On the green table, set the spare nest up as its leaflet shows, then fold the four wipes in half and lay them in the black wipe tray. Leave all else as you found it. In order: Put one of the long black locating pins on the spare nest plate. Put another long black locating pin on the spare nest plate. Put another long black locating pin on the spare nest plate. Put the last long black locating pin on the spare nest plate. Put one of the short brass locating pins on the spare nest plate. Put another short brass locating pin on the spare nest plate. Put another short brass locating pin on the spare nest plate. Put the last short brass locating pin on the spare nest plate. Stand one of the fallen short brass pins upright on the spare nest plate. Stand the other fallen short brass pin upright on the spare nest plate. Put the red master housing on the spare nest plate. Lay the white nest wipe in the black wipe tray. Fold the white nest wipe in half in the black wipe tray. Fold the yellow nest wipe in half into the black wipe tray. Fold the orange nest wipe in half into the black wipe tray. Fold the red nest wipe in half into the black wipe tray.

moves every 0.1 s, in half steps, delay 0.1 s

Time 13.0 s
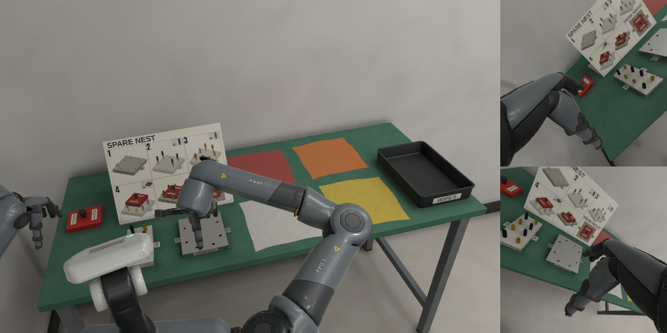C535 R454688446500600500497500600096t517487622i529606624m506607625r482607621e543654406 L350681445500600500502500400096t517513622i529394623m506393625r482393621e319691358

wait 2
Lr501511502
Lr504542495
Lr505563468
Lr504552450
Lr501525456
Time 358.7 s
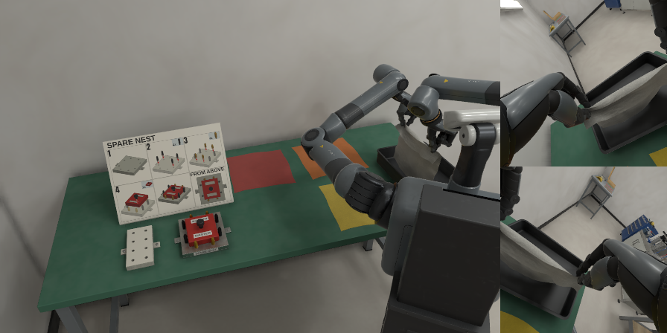C535 R644686531498600499597502523000t514540624i524552625m506545563r486543556e687622468 L635686579498600499403498477000t517462623i524447624m506455564r486457557e546676532

R490470498499500503500 L490470498501500502500
R492476497 L490476498499500503500
R495480498 L493480499
R496484500 L495484498
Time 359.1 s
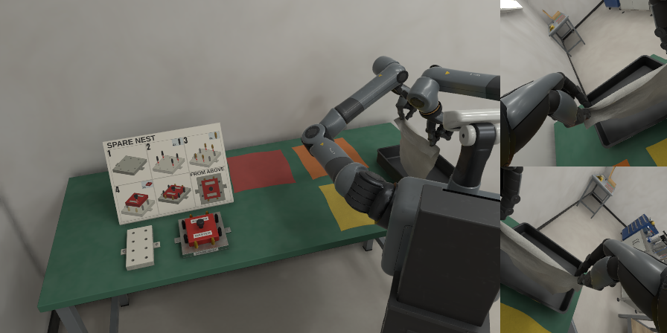C535 R642680531497600499597503523000t514540624i524552625m506545563r486543556e686621467 L634680578497600499403497477000t517462623i524447624m506455564r486457557e546674532

R496490500 L497488499
R497494499
L500498500
hold
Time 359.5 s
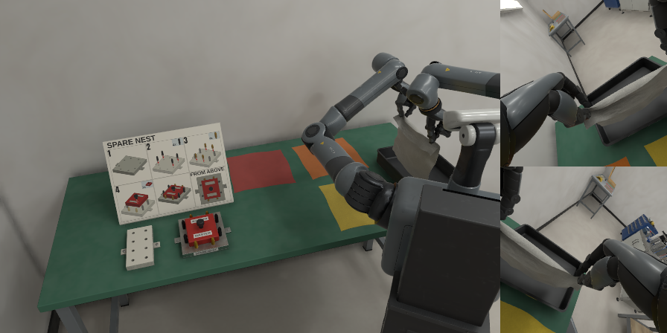C535 R642677531497600499597503523000t514540624i524552625m506545563r486543556e685620467 L633678578497600499403497477000t517462623i524447624m506455564r486457557e546673532

hold
hold
hold
hold
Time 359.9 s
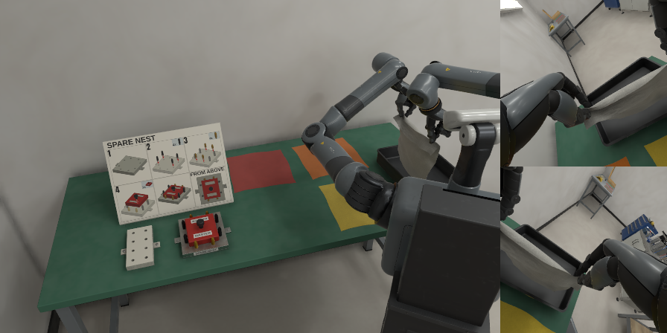C535 R642677531497600499597503523000t514540624i524552625m506545563r486543556e685620467 L633677578497600499403497477000t517462623i524447624m506455564r486457557e546673532

hold
L497500499
R497500499 L495502498
R495500498 L492504497
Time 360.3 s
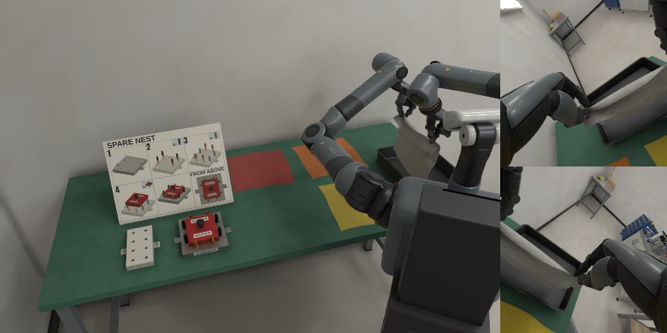C535 R642678531497600499597503523000t514540624i524552625m506545563r486543556e685620467 L633678578497600499403497477000t517462623i524447624m506455564r486457557e546673532

R494502496501500502500 L490506496501500502500
R492502497 L487508495
R492504497499500503500 L484512494
R488504497 L478514494499500503500
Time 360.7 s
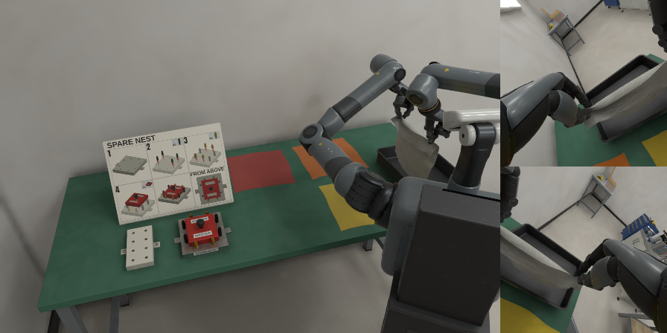C535 R640678530496600499597504523000t514540624i524552625m506545563r486543556e685620467 L630679577496600500403496477000t517462623i524447624m506455564r486457557e542674530

R485506495 L475516493e473498488
R485506495499500503500 L475518491
R487506495 L475518491499500503500
R490506496 L477518492
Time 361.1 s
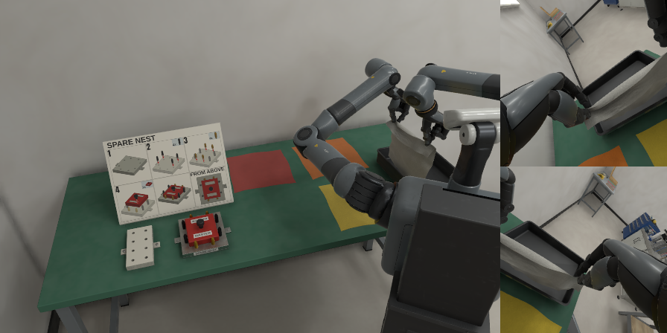C535 R637679529494600498597506523000t514540624i524552625m506545563r486543556e683620469 L624683575495600499403495476000t517462623i524447624m506455564r486457557e537674528

R490508498501500502500 L482518494
R497512499 L495520498
R506516500499500498500 L507524501
R514518503 L517524504499500498500
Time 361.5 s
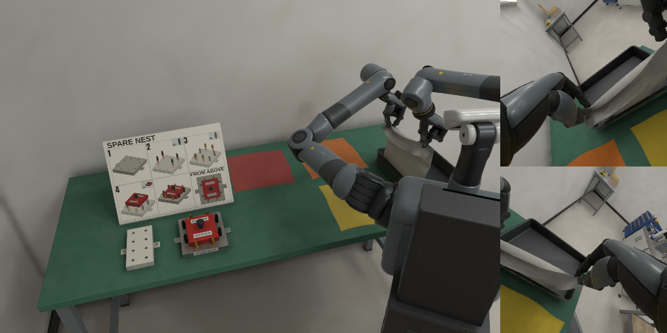C535 R636681529494600499597506523000t514540624i524552625m506545563r486543556e683621469 L622687575494600499403494477000t517462623i524447624m506455564r486457557e534676526

R515516505501500497500 L521520504501500497500
R517512504501500497500 L525514507501500497500
R521508504501500497500 L526510506500500496500
R524508505500500496500 L531508506
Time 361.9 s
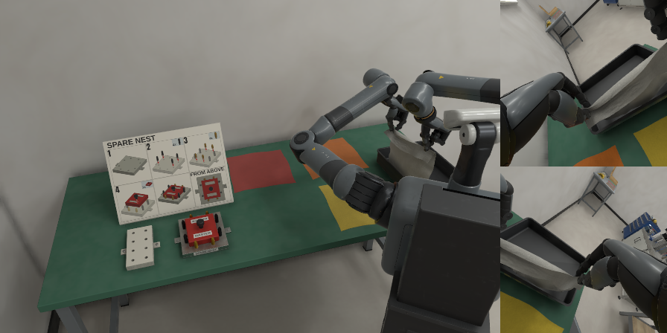C535 R639684530496600499597505523000t514540624i524552625m506545563r486543556e685622469 L626691576495600499403495477000t517462623i524447624m506455564r486457557e536678527

R521508504500500496500 L529508507503500497500
R521508504501500497500 L529508507
R521508504501500497500 L526508506501500497500
R521508504500500496500 L528508505500500496500
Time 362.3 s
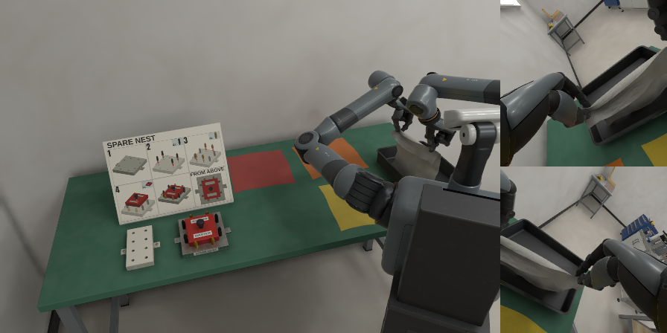C535 R644686531498600499597502523000t514540624i524552625m506545563r486543556e687622469 L632693577498600500403498477000t517462623i524447624m506455564r486457557e540680529

R521510504502500495500 L526510506500500496500
R519514505 L525514507501500497500
R519516505501500497500 L522516506503500497500
R521518504 L523516503502500495500
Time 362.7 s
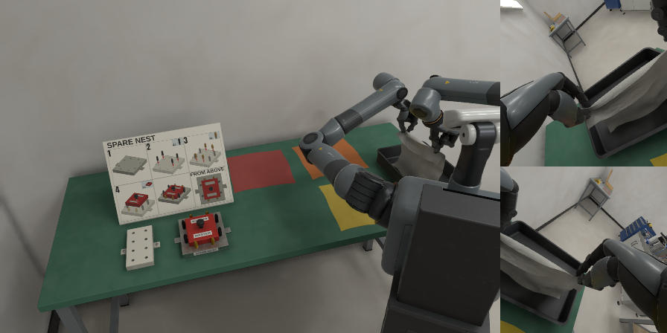C535 R649689532501600500597499523000t514540624i524552625m506545563r486543556e689623469 L639696579501600500403501477000t517462623i524447624m506455564r486457557e545682531

R521518504501500497500 L521516504
R519518505500500496500 L522516506501500497500
R519516505500500496500 L524516505501500497500
R519516505501500497500 L522516506501500497500
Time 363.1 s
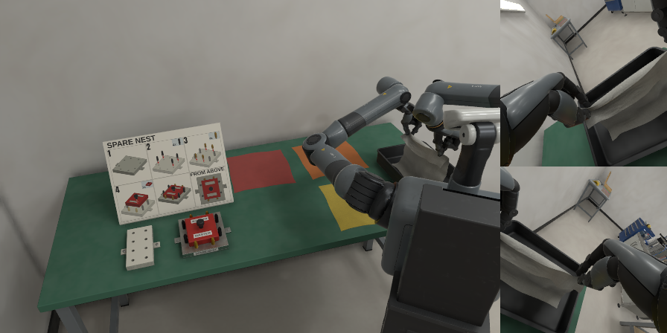C535 R653693533504600501597496523000t514540624i524552625m506545563r486543556e691624469 L644700580503600501403503477000t517462623i524447624m506455564r486457557e548684532

R519518505501500497500 L521516504500500496500
R519520503501500497500 L521518504
R519520503501500497500 L519522505501500497500
R519520503e502504499 L519522505
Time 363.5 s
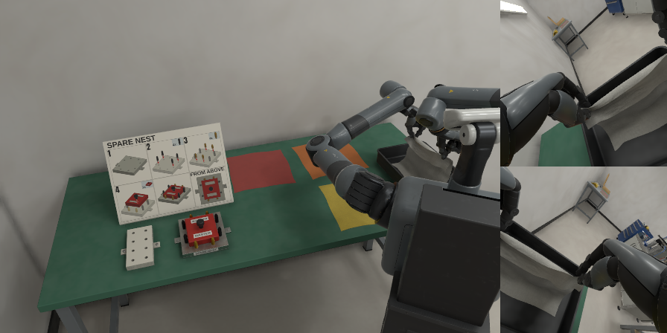C535 R657697534505600501597495523000t514540624i524552625m506545563r486543556e692625470 L648703581505600501403505477000t517462623i524447624m506455564r486457557e550686532

R519522503501500497500 L517520504501500497500
R517522504 L519518503
R518520506501500497500 L518520506501500497500
R519520505 L518522506
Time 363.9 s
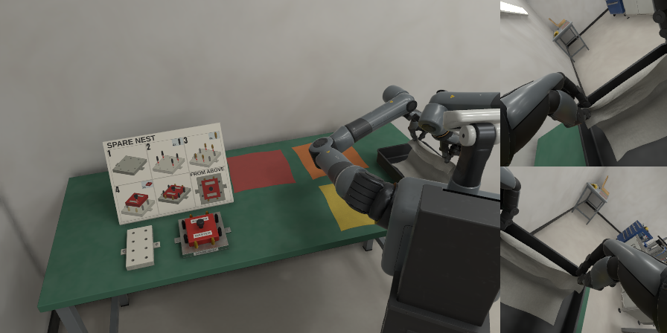C535 R662702535507600502597493523000t514540624i524552625m506545563r486543556e694627470 L653708582507600501403507477000t517462623i524447624m506455564r486457557e554689533

R519522503499500498500 L519522505501500497500e509506501
R519522503501500497500 L519520503e509506501
R517520504501500497500 L517518504501500497500e509506501
R516518502 L516518502
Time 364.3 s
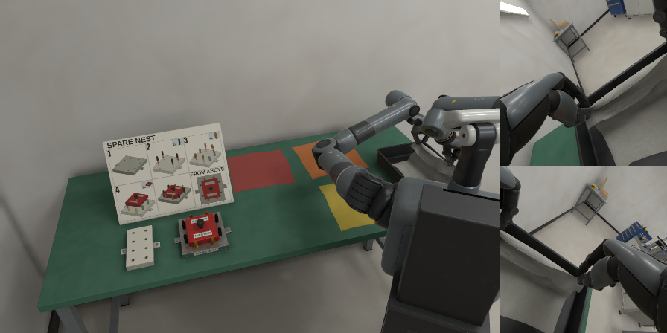C535 R666707536509600502597491523000t514540624i524552625m506545563r486543556e695629471 L657713583509600502403509477000t517462623i524447624m506455564r486457557e556690533

R514514503 L514514503
R510512502501500497500 L510512504502500499500
R507510501 L508510503
R504506500 L504506500
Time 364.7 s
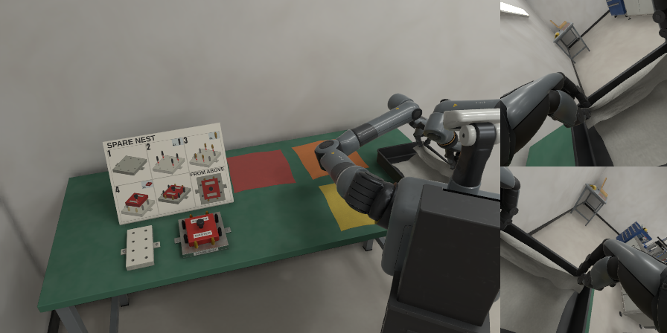C535 R669710537510599502597490523000t514540624i524552625m506545563r486543556e696630471 L660715584510600502403510477000t517462623i524447624m506455564r486457557e558691533

R504502500 L504504500499500498500
hold
hold
R500500500
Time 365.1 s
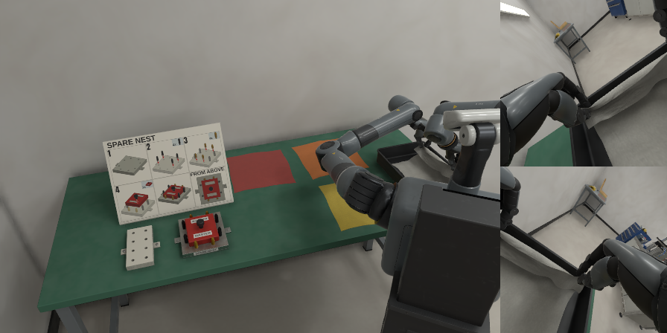C535 R669711537510599503597489523000t514540624i524552625m506545563r486543556e696630471 L661717584510599502403511477000t517462623i524447624m506455564r486457557e558692533

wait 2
R500502500499500503500 L500500500501500502500
R502502499 L500500500500500504500
R504504498498500505500 L502502499498500505500
R504506498498500510500 L504506498497500508500
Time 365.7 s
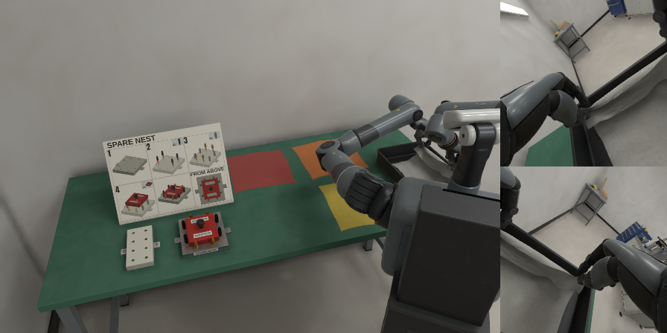C535 R669711537509600502597490523000t514540624i524552625m506545563r486543556e697630471 L661717584509600502403509477000t517462623i524447624m506455564r486457557e559691533

R504508500498500512500 L504508500498500512500
R504508500497500514500 L507506501497500514500
R506512498496500517500 L506510500494500518500
R506514500495500519500 L508510499495500519500
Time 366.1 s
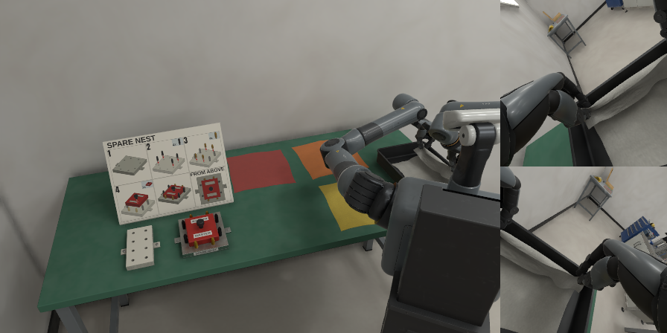C535 R670713537499600500597501523000t514540624i524552625m506545563r486543556e702632470 L661719584499600499403499477000t517462623i524447624m506455564r486457557e565689534

R504514498494500522500 L506512500496500521500
R501514497494500522500 L504510498496500521500
R494512496496500521500 L498508496496500521500
R487510495496500521500 L494508496496500521500
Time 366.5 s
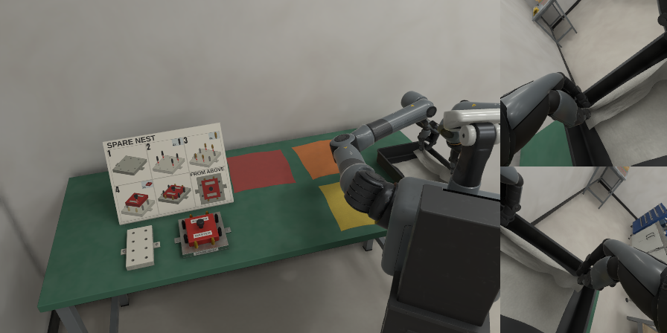C535 R670716536485599496596515522000t514540624i524552625m506545563r486543556e707635468 L662721584485599496404485477000t517462623i524447624m506455564r486457557e571686535

R484512494495500519500 L490508498495500519500
R485512495495500519500 L491508495493500520500
R485514495496500521500 L491508495494500522500
R484514494496500521500 L491510495496500521500
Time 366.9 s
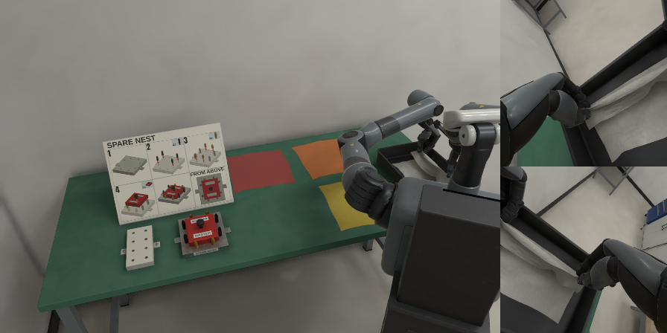C535 R666718535470595493593531522000t514540624i524552625m506545563r486543556e712639467 L660723583470595492407469478000t517462623i524447624m506455564r486457557e578683535

R484518494495500519500 L490512496497500519500
R482520494494498518500 L488512497496500517500
R483518496496500517500 L488512498495500515500
R486516497497500514500 L490510498497500514500
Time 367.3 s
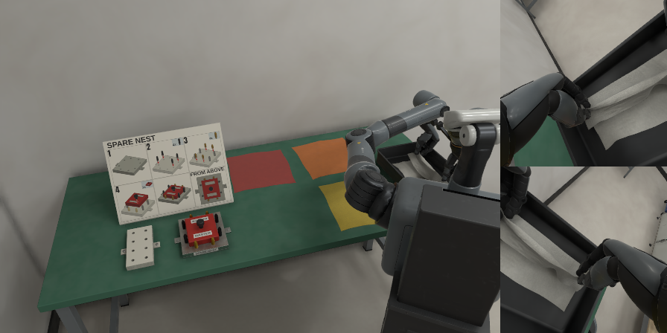C535 R662722534457589489587545521000t514540624i524552625m506545563r486543556e715644467 L657725582457589490413455479000t517462623i524447624m506455564r486457557e583682535

R490512496498500512500 L492508497497500512500
R492510497498500510500 L495506498498500510500
R493506499
R496504500499500503500 L497502499499500503500
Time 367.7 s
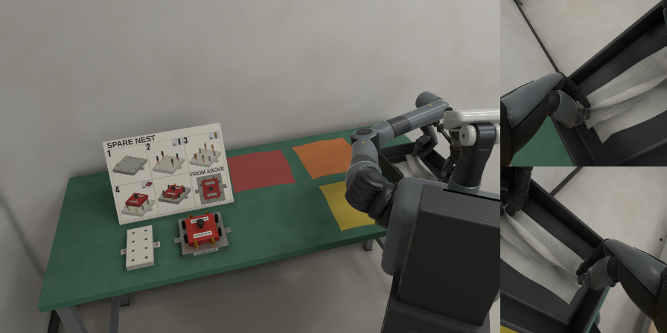C535 R660725533448585488582553520000t514540624i524552625m506545563r486543556e717647467 L655727581449585487417447480000t516462623i524447624m506455564r486457557e587681534

L497502499499500503500
hold
hold
hold
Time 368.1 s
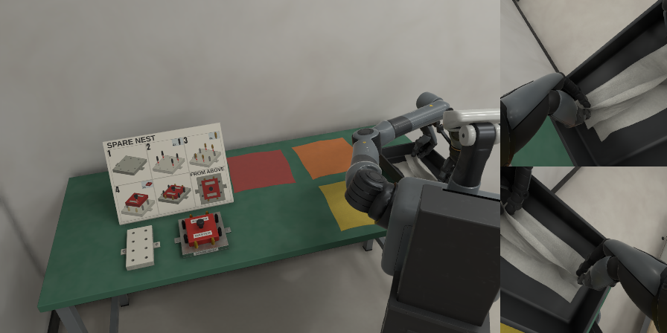C535 R659725533447584487582554519000t514540624i524552625m506545563r486543556e717648467 L655727581447584487418446480000t516462623i524447624m506455564r486457557e588681534

hold
R497502499 L500500500501500497500
R497504497501500497500 L499502498
R495510498501500493500 L497506499501500493500
